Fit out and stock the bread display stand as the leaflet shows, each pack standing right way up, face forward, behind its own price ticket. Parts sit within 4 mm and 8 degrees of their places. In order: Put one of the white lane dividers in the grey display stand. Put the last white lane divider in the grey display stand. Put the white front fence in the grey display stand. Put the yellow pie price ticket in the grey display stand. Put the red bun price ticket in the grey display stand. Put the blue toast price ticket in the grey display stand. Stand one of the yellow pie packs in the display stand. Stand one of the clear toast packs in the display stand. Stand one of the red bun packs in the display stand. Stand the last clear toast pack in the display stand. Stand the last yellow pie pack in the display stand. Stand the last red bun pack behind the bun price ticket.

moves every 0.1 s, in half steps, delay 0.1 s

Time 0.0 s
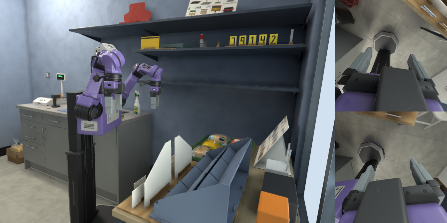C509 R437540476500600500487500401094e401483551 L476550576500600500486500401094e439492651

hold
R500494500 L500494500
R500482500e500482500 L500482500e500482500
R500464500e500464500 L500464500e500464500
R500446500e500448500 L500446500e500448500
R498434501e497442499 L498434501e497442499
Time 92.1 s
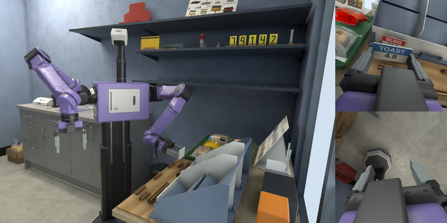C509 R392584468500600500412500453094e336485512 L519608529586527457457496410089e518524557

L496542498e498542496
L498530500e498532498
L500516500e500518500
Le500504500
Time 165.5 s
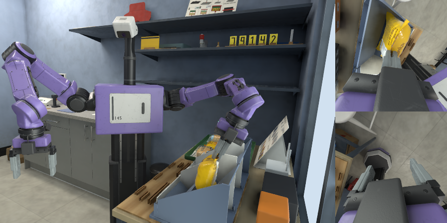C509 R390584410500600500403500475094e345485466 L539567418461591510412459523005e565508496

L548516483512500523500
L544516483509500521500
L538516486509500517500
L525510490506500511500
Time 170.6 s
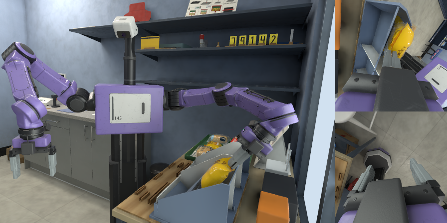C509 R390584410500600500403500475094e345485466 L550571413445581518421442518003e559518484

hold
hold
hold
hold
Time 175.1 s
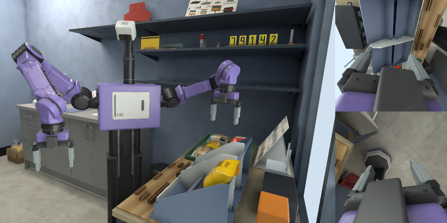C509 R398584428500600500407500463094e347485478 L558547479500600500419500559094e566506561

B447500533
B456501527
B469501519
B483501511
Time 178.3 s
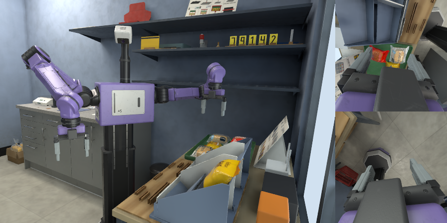C509 R403584449500600500412500452094e346485493 L556547519500600500413500549094e558524596

hold
L519512512500492500500
L542526526500482500500
L568542545500470500500
L587554558500462500500
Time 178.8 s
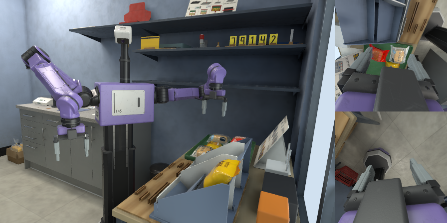C509 R402584449500600500412500452094e346485493 L558549520500600500411500546094e559525598

L594560569500458500500
L595562575500458500500
L589560583500462498500
L584560590500466498500
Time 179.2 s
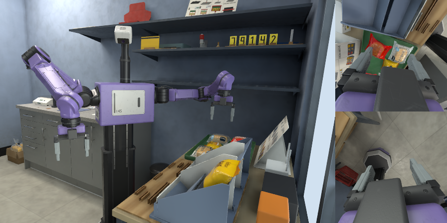C509 R403584449500600500412500452094e346485493 L572558530499600500403500525094e558528609

L573558597500470498500
L566556605500472500500
L558556612500476500500
L551554615500480500500
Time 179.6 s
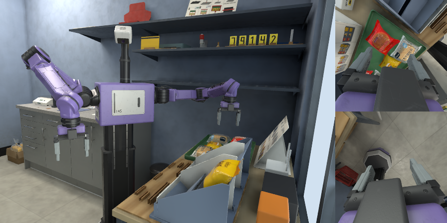C509 R403584449500600500412500452094e346485493 L585568545500600500400500507094e555530621

L547552617500482500500e459496576
L545552619500484500500e457492572
L543552621500484498500e458492564
L541552620500484498500e456494562
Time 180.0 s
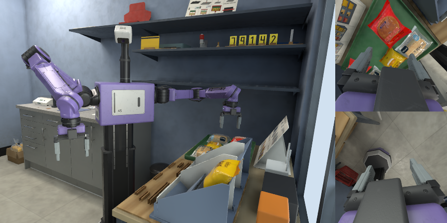C509 R403584449500600500412500453094e346485493 L594576564500600500400500496094e549530634

L539550622500484498500e459496554
L537548624500484500500e459498550
L532546626500484500500e460494544
L528546625500484500500e460498542
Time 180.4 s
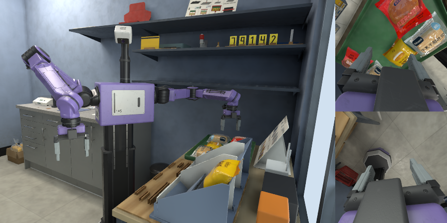C509 R403584449500600500412500452094e346485493 L601585584500600500401500487094e542530644

L522546627500484500500
L520544628500486500500
L516544630502486500500
L514544630502486500500
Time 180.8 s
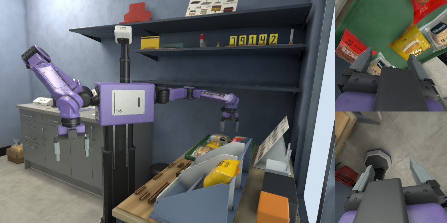C509 R403584449500600500412500452094e346485493 L605593604500600499402500478094e535530650

L512544628502486498500
L512542624500486498500
L510534605500488498500
L508526585500490500500
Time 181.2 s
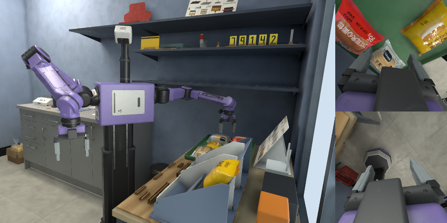C509 R403584449500600500412500452094e346485493 L608600625500600500404500471094e530531654

L505516551
L502508526
hold
hold
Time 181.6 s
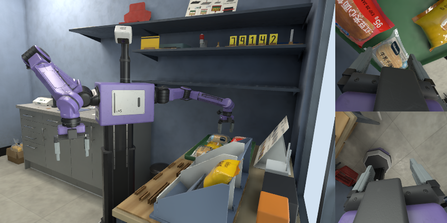C509 R403584449500600500412500452094e346485493 L609604636500600499406500467094e529532655

hold
L502526498
L504552496500502500500
L505576494
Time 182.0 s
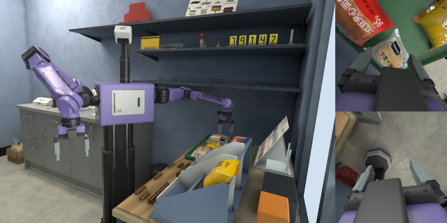C509 R402584449500600500412500452094e346485493 L609605636500600500406500467094e529532655

L507582495500504500500e515526485
L504572496
L502558498500502498500
L500546500
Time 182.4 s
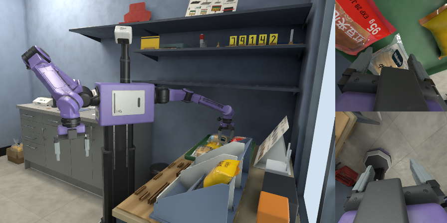C509 R403584449500600500412500452094e346485493 L610618635499600500405499468094e532535653

L498540500
L500538500
L500534500
L502526500
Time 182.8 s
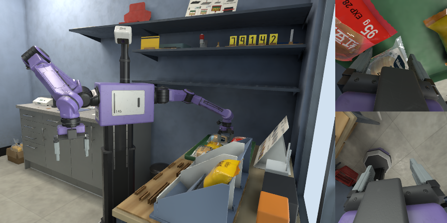C509 R402584449500600500412500452094e346485493 L610625635500600500405500468094e534537651

hold
hold
hold
hold
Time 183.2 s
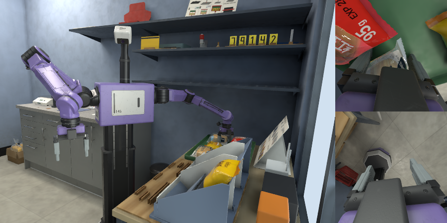C509 R402584449501600500412500452094e346485493 L610627635500600500405500468094e535538650

L502504502500500498460
L502504502500500498460
L502504502500500498460
L502504502500500498490
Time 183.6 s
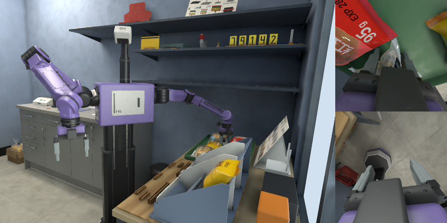C509 R402584449501600500412500452094e346485493 L610627635500600499405500468049e535538651

L502504502500500498490
L502504502502500498490
L502504502502500500490
L502504502500500500490
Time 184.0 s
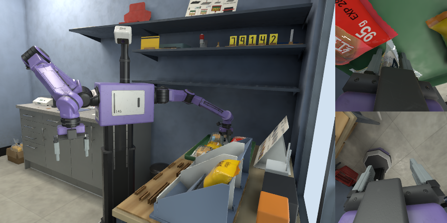C509 R402584449500600500412500452094e346485493 L610627635500600500405500468046e535538651

L502504502500500500490
L502504500500500498490
L502504502500500498490
L502504502500500498490
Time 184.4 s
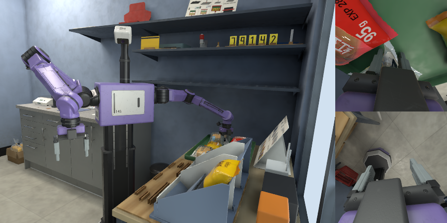C509 R402584449500600500412500452094e346485493 L610627635499600500405499468038e535537650

L502504502500500498490
L502504502500500498490
L502504502500502498490
L504504502500502498490
